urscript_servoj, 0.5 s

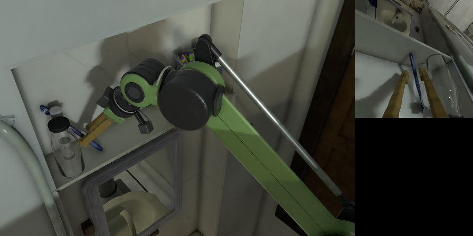R joints -24 18 48 3 47 -18, 751 326 1795, 59 31 -75, -61 78 -15, 30. Torso joints 381. Camera 159 537 2328, 59 -50 -63, -64 -77 0
servoj([-0.4266, 0.3080, 0.8328, 0.0528, 0.8289, -0.3129])
rq_move(177)
set_torso([0.381])

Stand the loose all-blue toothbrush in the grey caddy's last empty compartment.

servoj([-0.4275, 0.3109, 0.8638, 0.0509, 0.8301, -0.3134])
